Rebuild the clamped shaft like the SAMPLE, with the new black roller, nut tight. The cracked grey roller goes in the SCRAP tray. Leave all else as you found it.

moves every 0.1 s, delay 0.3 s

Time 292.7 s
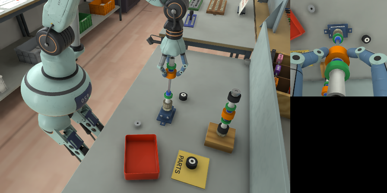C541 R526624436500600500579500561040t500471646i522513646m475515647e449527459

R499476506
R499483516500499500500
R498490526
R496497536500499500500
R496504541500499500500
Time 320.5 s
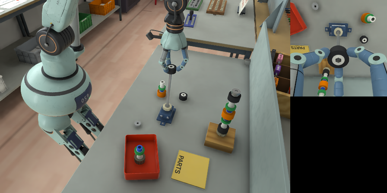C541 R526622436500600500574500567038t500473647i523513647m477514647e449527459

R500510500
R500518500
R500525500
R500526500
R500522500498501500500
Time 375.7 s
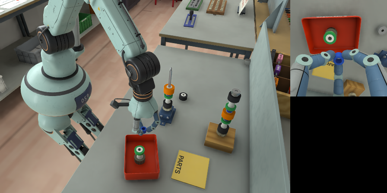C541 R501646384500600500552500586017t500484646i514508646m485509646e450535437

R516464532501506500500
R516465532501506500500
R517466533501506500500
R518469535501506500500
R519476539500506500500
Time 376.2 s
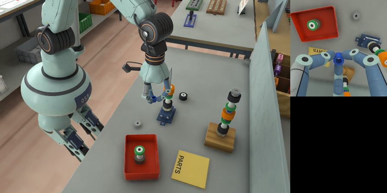C541 R510626402500600500562500579017t500484646i514508646m485509646e445527449

R521482543500506500500
R521490544501506500500
R521497542501506500500
R517503533501505500500
R512507524501503499500
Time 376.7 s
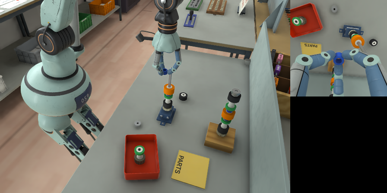C541 R521614424500600499570501571017t500484646i514508646m485509646e444525457

R506509513501502499500
R502509505
hold
hold
hold
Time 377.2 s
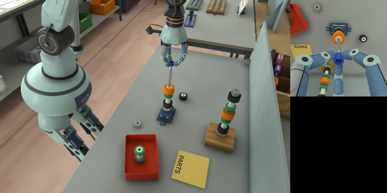C541 R526617436500600500575500567017t500484646i514508646m485509646e447526460

R500501500i496499499m503497499
hold
R499502499
R499503499
R499505500
R500506501
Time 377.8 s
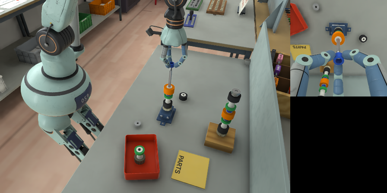C541 R526618436500600500574500567017t500484646i514509647m484508646e447526460

R500505500
R500505500i497497498m505499498
R500505500
R500505500
R500505500
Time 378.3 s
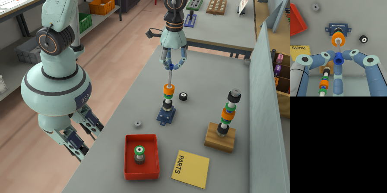C541 R526620435500600500574500567017t500484646i514509647m484508646e448526459

R500505500
R500505500
R500503500
R500501500
hold
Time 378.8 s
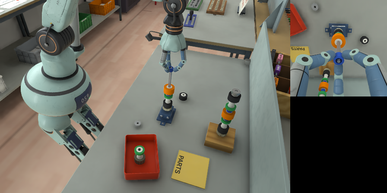C541 R526623436500600500574500567017t500484646i514508647m485509646e449527459

hold
R500504500
R500509500
R500516500
R500522500
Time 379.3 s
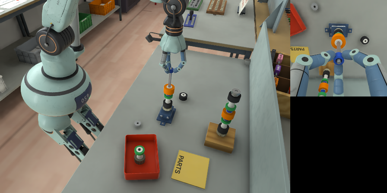C541 R526625436500600500574500567017t500484646i514508646m485509646e449527459

R500526500
R500526500
R500522500
R500517500
R501512500
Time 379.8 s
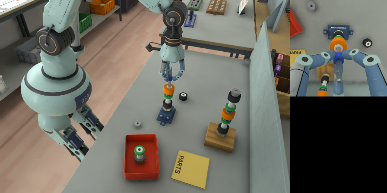C541 R526636436500600500574500567017t500484646i514508646m485509646e453530458

R500509500i497499499m503498499
Rt500501500i499500500m501499500
R500500500t500499500i501501500m499501500
Rt500496500i503501500m497502500
Rt500495500i505502500m496503500
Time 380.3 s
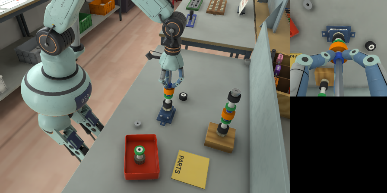C541 R526642436500600500574500567018t500484646i514508647m484509646e456531457

Rt500492500i507504500m493504500
Rm496503500
hold
hold
R497498497
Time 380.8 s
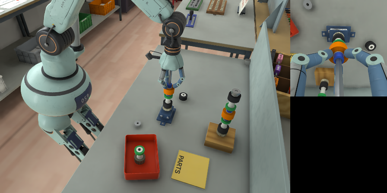C541 R526642436500600500574500567032t500476646i521511647m479512646e456531457

R493497494
R488495489
R483493482500499500500t500494500i505503500m494503500
R478493474500496500500t500493500
R476495466499494501500i505503500
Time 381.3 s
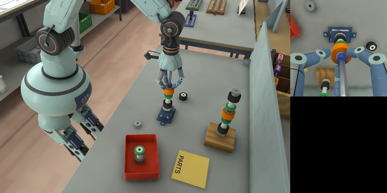C541 R523641433500600500574499567035t500475646i522513647m478513646e454530456

R478502461499493501500
R480508459500492500500
R482514459500492500500
R484517459499492500500
R485518459499493500500
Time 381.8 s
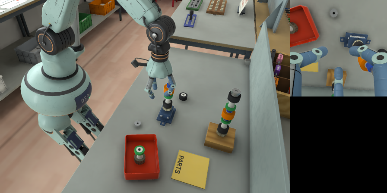C541 R511640414500600501566499575048t500468646i528516647m473516646e449529451

R484518458499493501500
R484517458499493500500
R484518459499493500500
R485518460499493500500
R486519464499494500500
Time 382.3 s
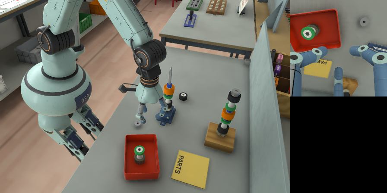C541 R503650391500600501555499583048t500468646i528516647m472516647e451535439

R490520475500496500500
R494522484500497500500
R497518492
R499511498
R500505500499500500500
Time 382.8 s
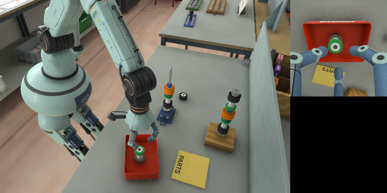C541 R496662374500600501546499589048t500468646i528516647m472516646e454543427

hold
hold
hold
R500503501
R500507501500499500500
R500511500
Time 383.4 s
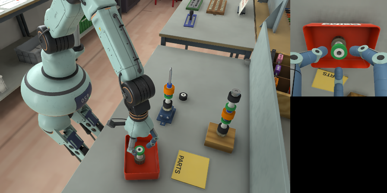C541 R496664374500600500546500589048t500468646i528516647m472516647e454544426

R500513500500498500500
R500511500
R500507501
R500504501
hold
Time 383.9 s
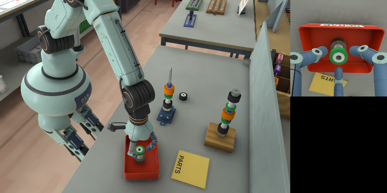C541 R496670374500600500544500590048t500468646i528516647m472516647e456547424

hold
Rt500510500i495497500m504498500
hold
Rt500504500i495497500m504498500
Rt500503500i495497500m504498500
Ri496498500m504497500
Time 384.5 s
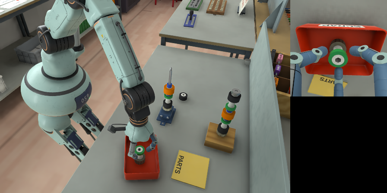C541 R496671375500600500544500590043t500472646i526515647m474515647e456547424

Ri499500500m501499500
Rt500502499i495498498m504498498
hold
Rt500504499i493497498m506497498
Ri494497498
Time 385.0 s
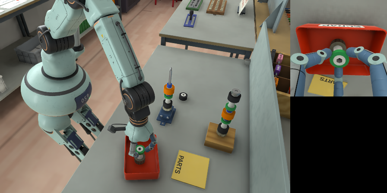C541 R496671375500600500544500590035t500477647i522512647m477513647e456547424

hold
hold
R500496500
R500491500
R500482501
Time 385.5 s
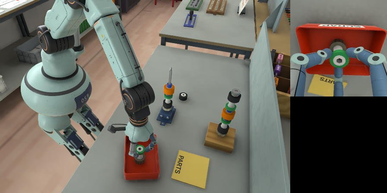C541 R496671375500600500544500590033t500477647i522512647m477513647e456547424

R501474503
R504466509500501500500
R508460515500503500500
R511461522500505500500
R513464527501505500500
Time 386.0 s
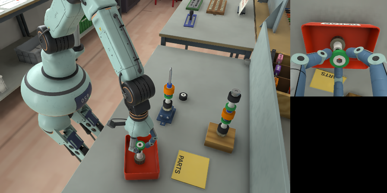C541 R496661376500600500544500590033t500477647i522512647m477513647e453541429

R515466529501506501500
R516467530501506501500
R516467530500506500500
R515467531500506500500
R515467531501506500500m506499498
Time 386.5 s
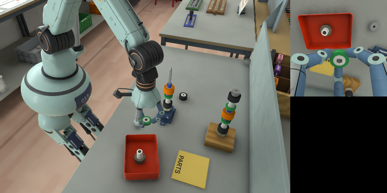C541 R503640389500600500553500585033t500477647i522512647m477513647e449532442

R516467531501506500500
R516470532501506500500
R517474534501507500500
R519481538501507500500
R520488540500506500500
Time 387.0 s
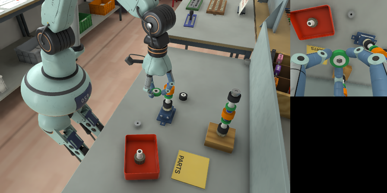C541 R512622406500600499562501578033t500477647i522512647m477514646e444526452

R521493540500506499500
R519499537501505499500
R515504530501504500500m505497498
R511507521501503500500
R506508511
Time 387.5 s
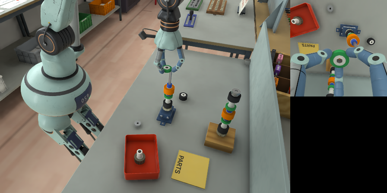C541 R522614428500600499572500570033t500477647i522512647m478514646e445525459

R502509504
hold
hold
hold
hold
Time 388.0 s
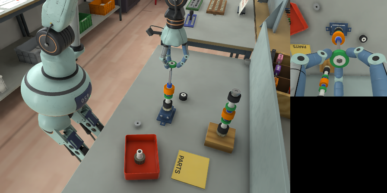C541 R526618436500600500574500567033t500477647i522512647m477513646e448526460

R499501500
R498502499
R499504499
R500505500
R500505500
R500505500
